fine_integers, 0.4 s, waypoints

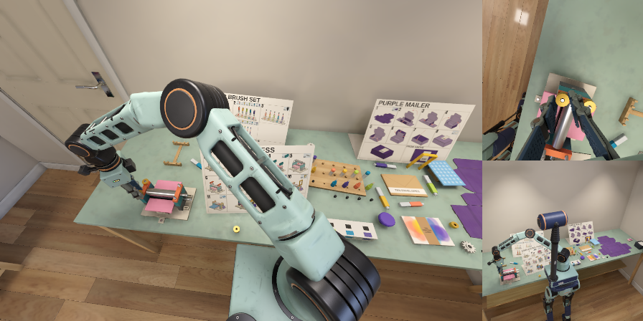R 267 569 136, 0 0 -100, 85 53 0, 25. Base. Head 6 53. Camera -7 142 755, 60 6 -80, 11 -99 0
26715,56856,13630,-15144,-27495,-9,2470,0,0,0,1059,9263

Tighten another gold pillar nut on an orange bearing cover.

26776,56946,13671,-26074,-17480,-15,1344,2,-7,0,1056,9262
